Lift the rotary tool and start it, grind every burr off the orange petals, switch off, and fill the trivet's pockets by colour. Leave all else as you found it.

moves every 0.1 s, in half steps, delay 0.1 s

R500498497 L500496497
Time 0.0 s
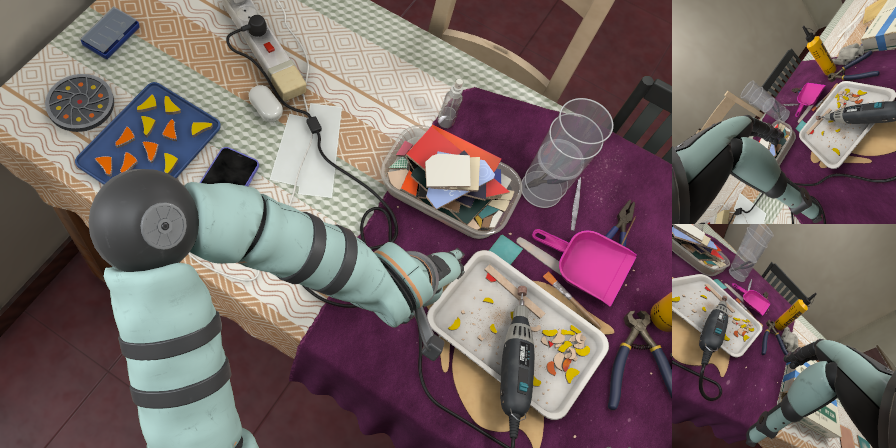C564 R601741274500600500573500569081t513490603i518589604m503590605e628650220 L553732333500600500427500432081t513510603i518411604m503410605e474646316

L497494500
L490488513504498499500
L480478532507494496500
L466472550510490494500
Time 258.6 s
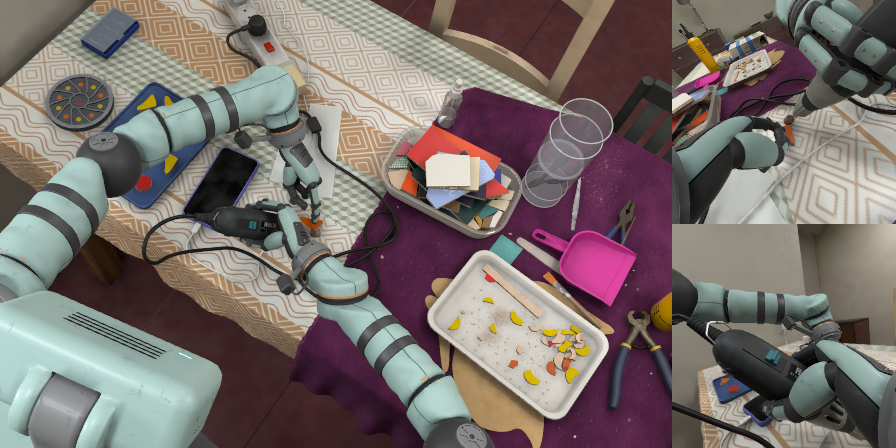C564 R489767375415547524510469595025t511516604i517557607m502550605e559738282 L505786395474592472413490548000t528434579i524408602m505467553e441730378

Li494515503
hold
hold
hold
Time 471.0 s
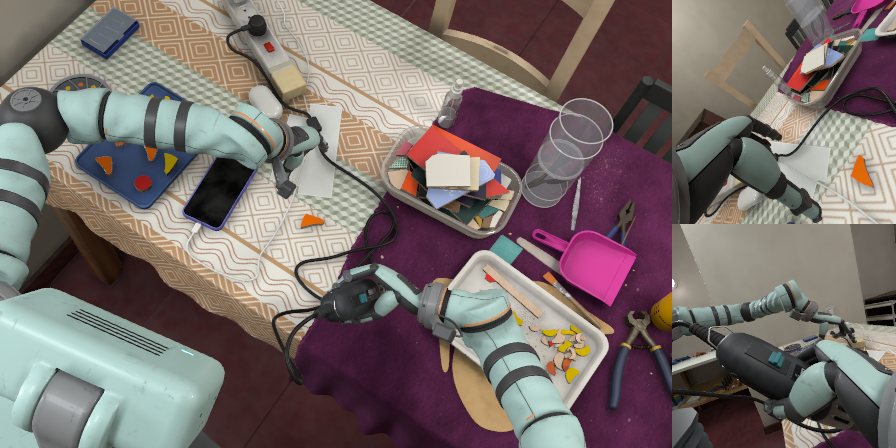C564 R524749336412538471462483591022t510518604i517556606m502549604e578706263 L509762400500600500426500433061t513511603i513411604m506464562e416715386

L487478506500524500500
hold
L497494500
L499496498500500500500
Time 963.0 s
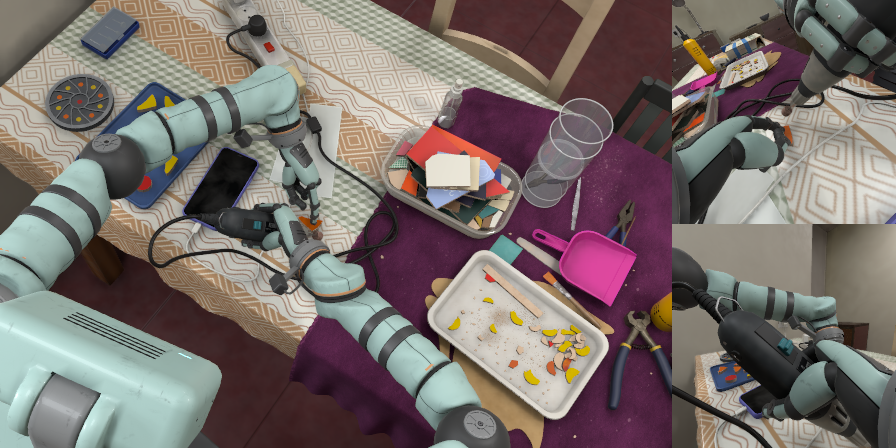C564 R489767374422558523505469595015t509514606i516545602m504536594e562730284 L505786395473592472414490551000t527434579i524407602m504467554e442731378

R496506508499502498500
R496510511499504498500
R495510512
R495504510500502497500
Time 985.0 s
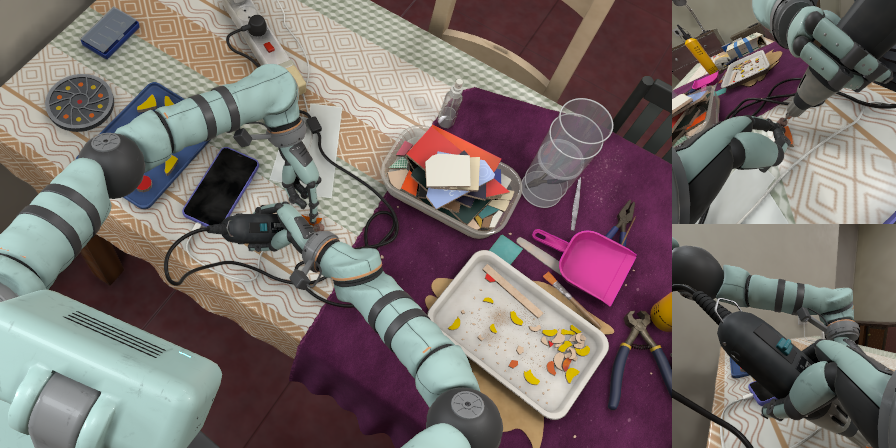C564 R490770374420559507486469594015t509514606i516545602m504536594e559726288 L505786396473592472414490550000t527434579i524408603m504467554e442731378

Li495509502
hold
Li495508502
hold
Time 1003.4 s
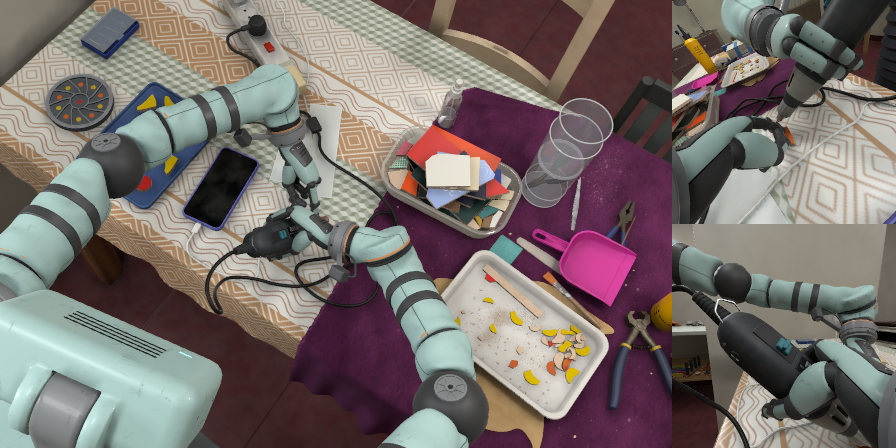C564 R496770369421559483458470586015t509514606i516545602m504536593e554724293 L505786396473592472414490550000t527434579i524408602m504467554e442731378

hold
hold
R500496497500498500500
hold
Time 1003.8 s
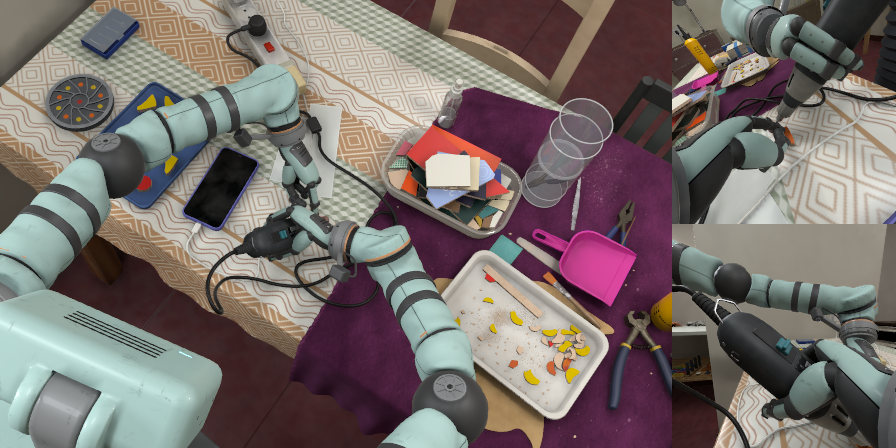C564 R496770369421559483458470586015t509514606i516545602m504536593e554724293 L505786396473592472414490550000t527434579i524408602m504467554e442731378

R502494499
R502494499500498500500
hold
hold
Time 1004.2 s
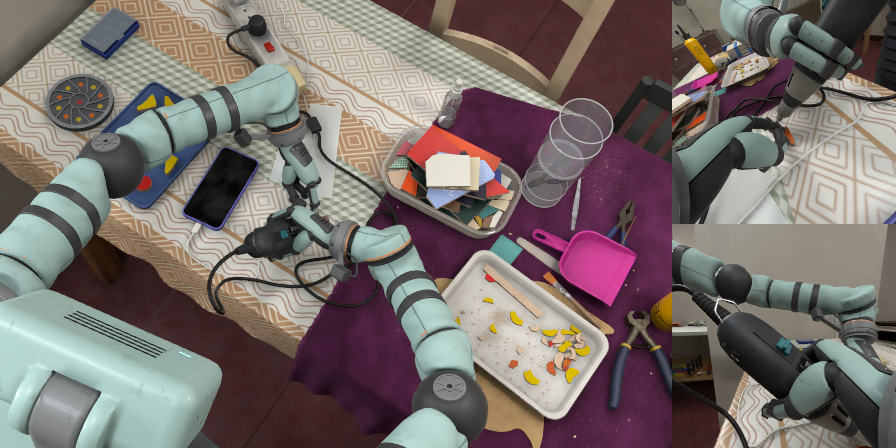C564 R497770369421559482457470585015t509514606i516545602m504536593e554724293 L505786396473592472414490550000t527434579i524408602m504467554e442731378

R502496499502498499500
hold
R502496499500498500500
hold
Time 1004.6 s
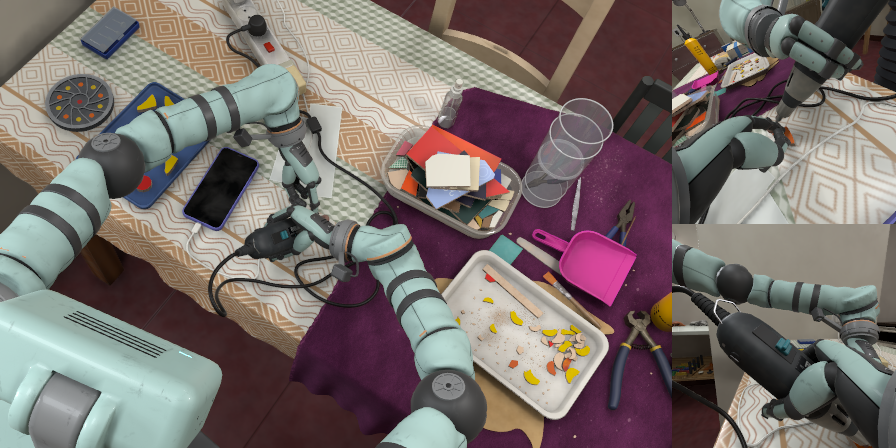C564 R497770369422559481457469585015t509514606i516545602m504536593e554724293 L505786396473592472414490550000t527434579i524408602m504467554e442731378

R500496497500498500500
Li494510502
R502496499
R502494499500498500500
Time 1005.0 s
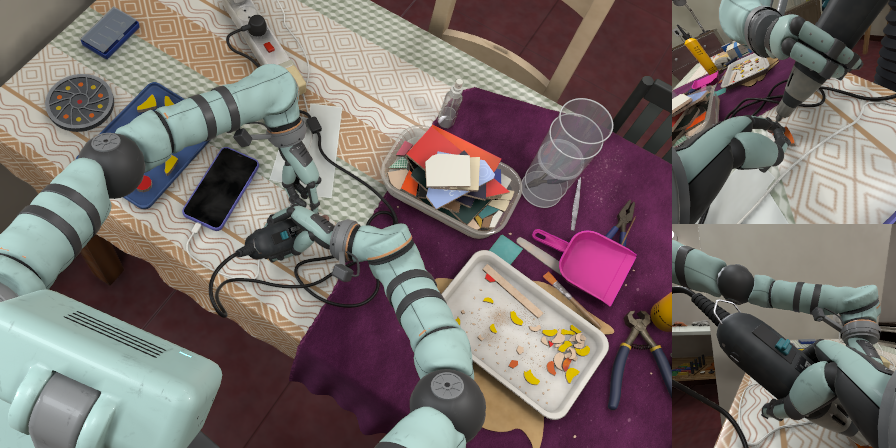C564 R497770369422559481456469584015t509514606i516545602m504536593e554724293 L505786396473592472414490550000t527434579i524408602m504467554e442731378

hold
R502496499499498498500 Li495509503
hold
R500496497500498500500
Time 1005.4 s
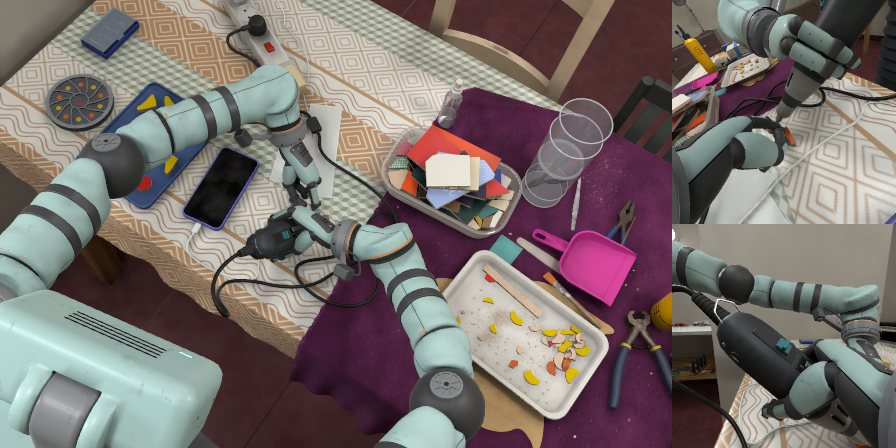C564 R497770369422559479455470584015t509514606i516545602m504536593e553724294 L505786396473592472414490550000t527434579i524408602m504467554e442731378

Li495510503
R502496499
R502494499502498499500
hold
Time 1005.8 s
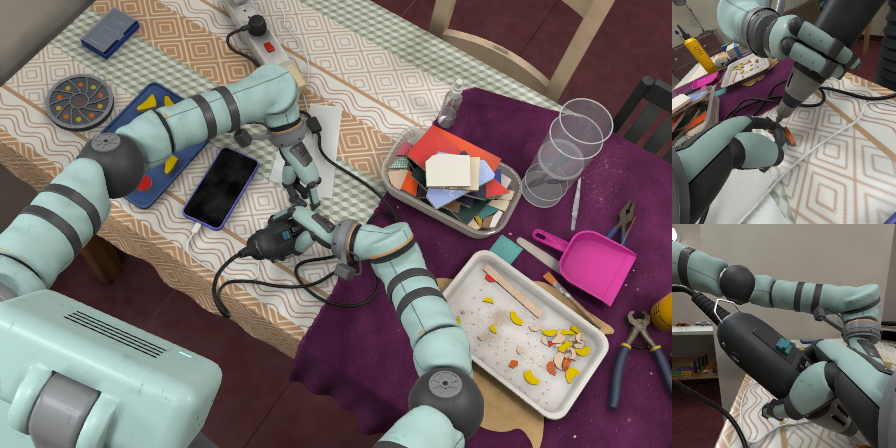C564 R497770369422559479454470584015t509514606i516545602m504536593e553724294 L505786396473592472414490550000t527434579i524408602m504467554e442731378

R502496499
hold
R502496499500498500500
hold
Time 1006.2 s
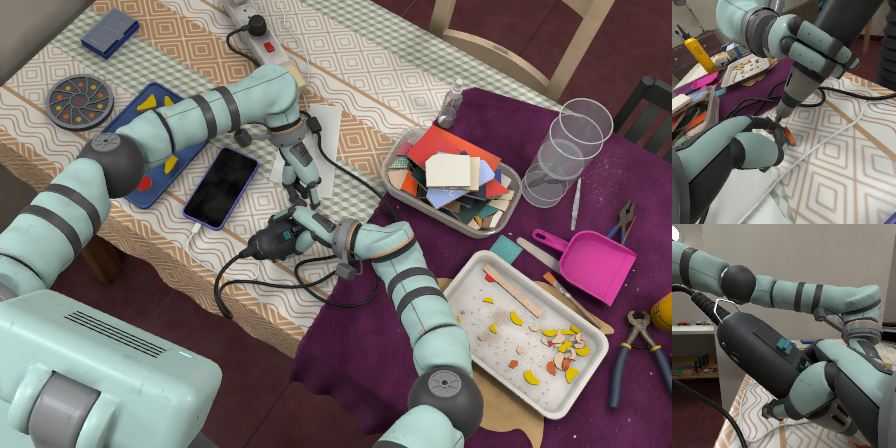C564 R497770368423560479454469583015t509514606i516545602m504536593e553724294 L505786396473592472414490550000t527434579i524408602m504467554e442731378

Li494510503
R500496497499498498500
hold
R502496499 Li494509503
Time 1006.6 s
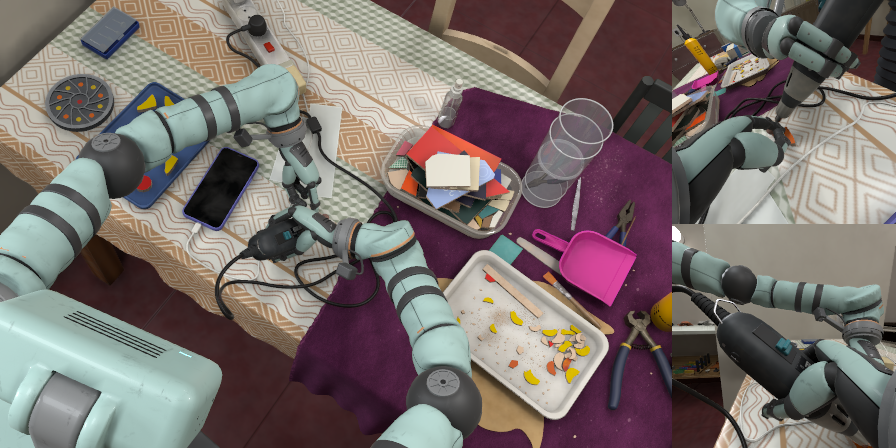C564 R498770368423560477452470583015t509514606i516545602m504536593e552724294 L505786396473592472414490550000t527434579i524408602m504467554e442731378

hold
R502496499500498500500
hold
R503496497
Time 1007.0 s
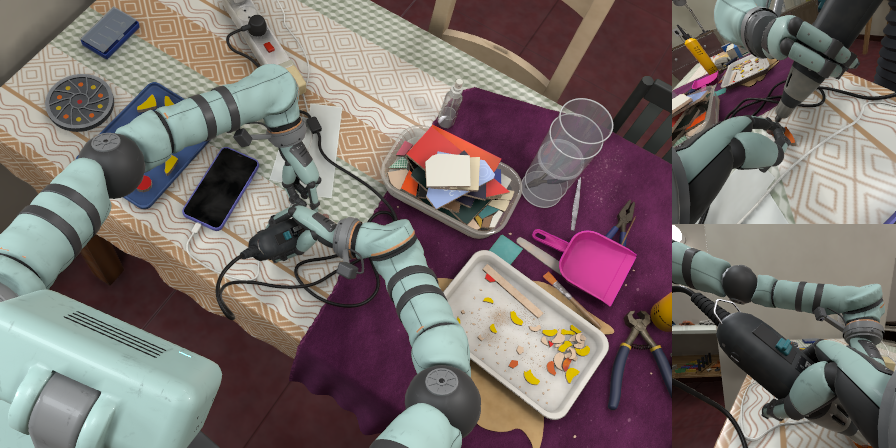C564 R498770368423559477452470582015t509514606i516545602m504536593e552724295 L505786396473592472414490550000t527434579i524408602m504467554e442731378

R503496497500498500500
hold
hold
hold
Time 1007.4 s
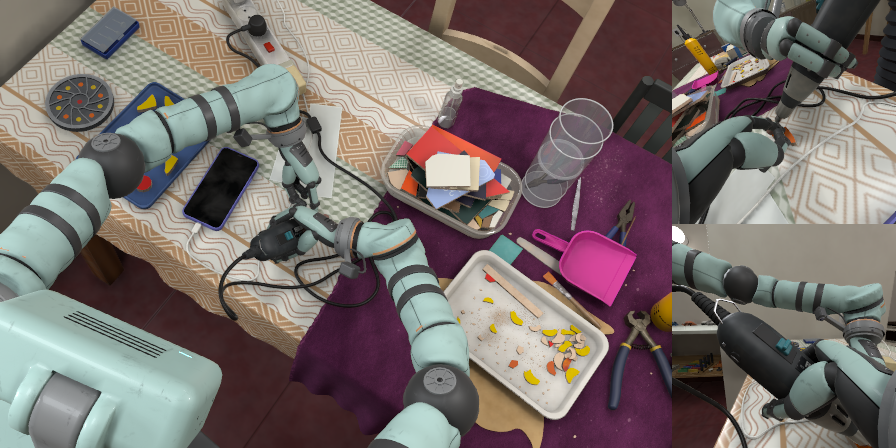C564 R498770368423559476451470582015t509514606i516545602m504536593e552724295 L505786396473592472414490550000t527434579i524408602m504467554e442731378

R500494497502498499500
R503494497
R503496497500496500500 Li495509503
R503496497
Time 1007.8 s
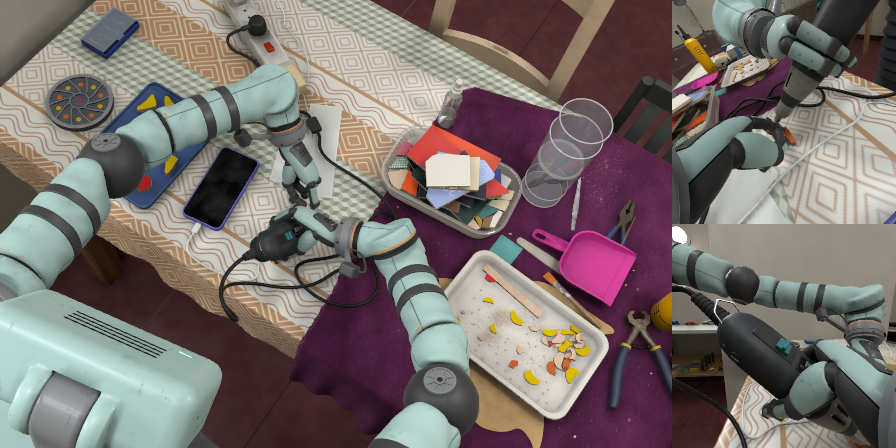C564 R498770368423560476451470581015t509514606i516545602m504536593e552724295 L505786396473592472414490550000t527434579i524408602m504467554e442731378

R503496497500496500500
R503494497500496500500 Li495508503
R503494497500496500500
R503496497500496500500
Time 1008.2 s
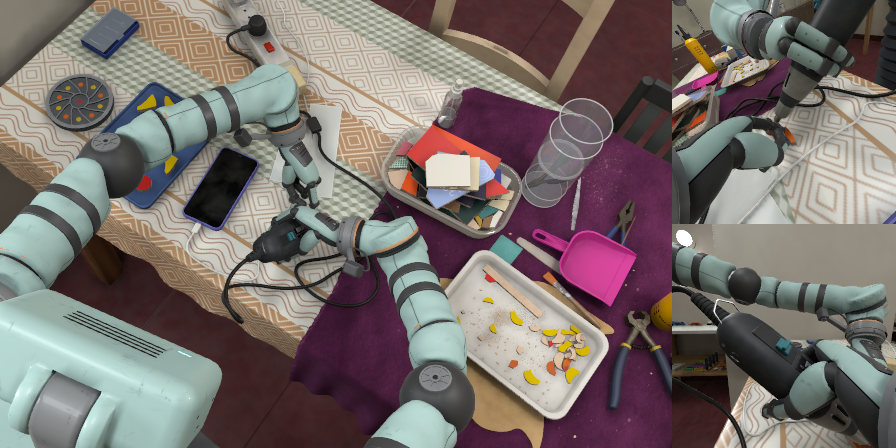C564 R499770368424559473448470580015t509514606i516545602m504536593e550724296 L505786396473592472414490550000t527434579i524408602m504467554e442731378

R502496496499496498500 Li494510503
R502494496500496497500
R503494497502496499500 Li494510502
R503496497500496500500
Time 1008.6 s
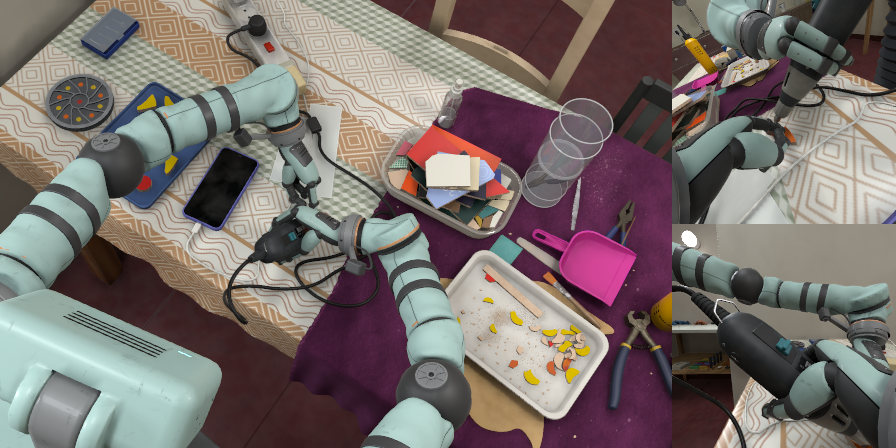C564 R499770367425560471446470579015t509514606i516545602m504536593e550724296 L505786396473592472414490550000t527434579i524408603m504467554e442731378

R503496497500496500500 Li495509502
R503496497500496500500 Li495508502
R502496496500496500500
R502496496500496500500
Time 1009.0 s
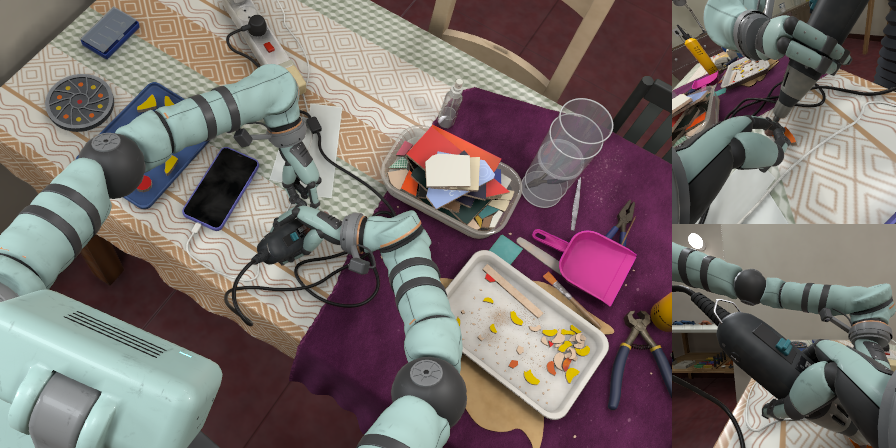C564 R500770367426559469444470577015t509514606i516545602m504536593e548724297 L505786396473592472414490550000t527434579i524408602m504467554e442731378

R503494497
R503494497500496500500
hold
R500496497
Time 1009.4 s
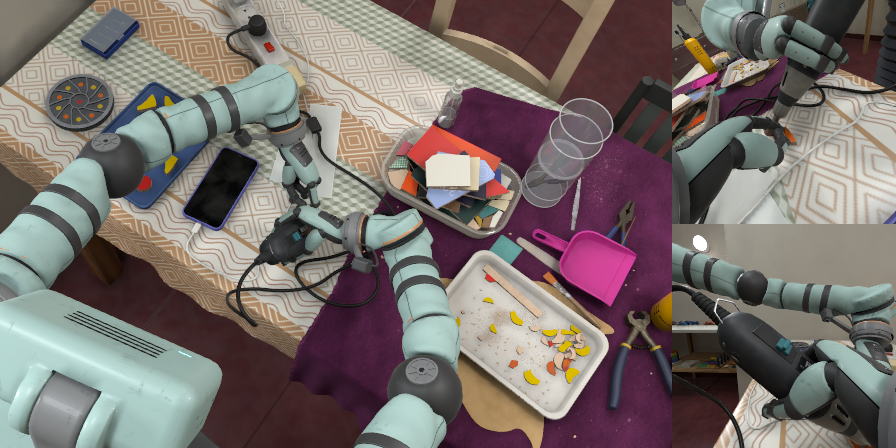C564 R501770367426559467442469575015t509514606i516545602m504536593e546725298 L505786396473592472414490550000t527434579i524408602m504467554e442731378

hold
hold
hold
hold
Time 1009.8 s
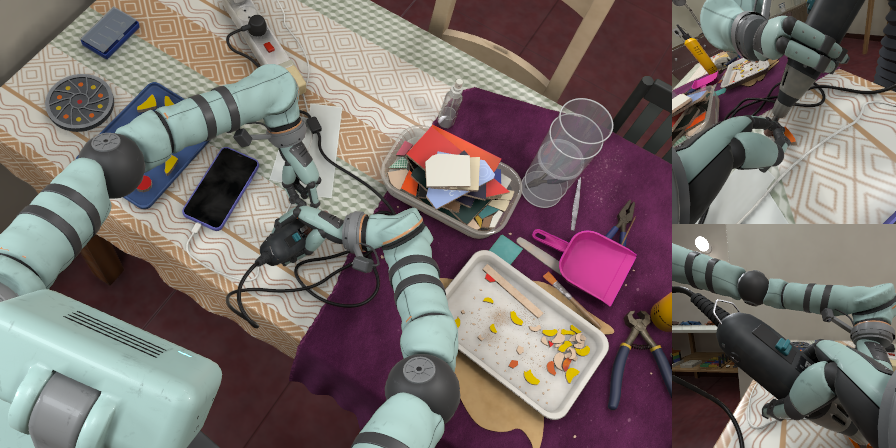C564 R501770367426559467442469575015t509514606i516545602m504536593e546725298 L505786396473592472414490550000t527434579i524408602m504467554e442731378

hold
Li495509503
hold
hold
